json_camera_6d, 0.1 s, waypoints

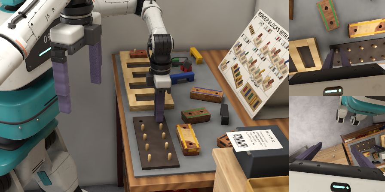R -139 -9 883, -2 86 50, 36 -46 81, 128. L 48 65 1348, -2 87 50, 13 49 -86, 26. Base. Camera 1591, 2 -87 -50
{"right": {"position": [-0.139, -0.009, 0.883], "rotation": [-0.932, -0.196, 0.305, 0.362, -0.463, 0.809], "gripper": 0.128}, "left": {"position": [0.048, 0.065, 1.348], "rotation": [0.992, -0.049, 0.120, 0.129, 0.494, -0.860], "gripper": 0.026}, "base": [0.000, 0.000, 0.000]}

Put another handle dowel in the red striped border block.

{"right": {"position": [-0.139, -0.010, 0.883], "rotation": [-0.932, -0.196, 0.305, 0.362, -0.463, 0.809], "gripper": 0.128}, "left": {"position": [0.049, 0.065, 1.349], "rotation": [0.991, -0.053, 0.121, 0.131, 0.503, -0.854], "gripper": 0.000}, "base": [0.000, 0.000, 0.000]}
